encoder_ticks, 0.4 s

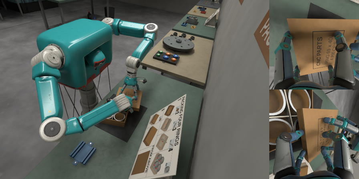R joints 39 48 -42 110 95 -70 -5, 382 -111 116, -14 69 -71, 59 64 50, 69, tips 0 -45 123, 37 0 123, 0 37 123, -45 0 123. L joints 93 27 -93 108 -95 61 67, 355 -12 107, 3 -17 -98, 84 -52 12, 126, tips 0 73 123, 74 0 122, 0 -74 123, -72 0 123. Torso joints 479. Base. Camera 608 -690 766, -23 72 -65, 92 38 9
2494,2593,1574,3300,3128,1253,1994,69,0,-45,123,37,0,123,0,37,123,-45,0,123,3108,2361,994,3272,970,2737,2815,126,0,73,123,74,0,122,0,-74,123,-72,0,123,479,0,0,2048

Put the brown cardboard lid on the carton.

2372,2718,1650,3362,3210,1253,1890,61,0,-40,123,35,0,122,0,36,123,-38,0,122,3126,2198,1016,3173,958,2750,2885,118,0,72,123,59,0,127,0,-60,127,-72,0,123,479,0,0,2048
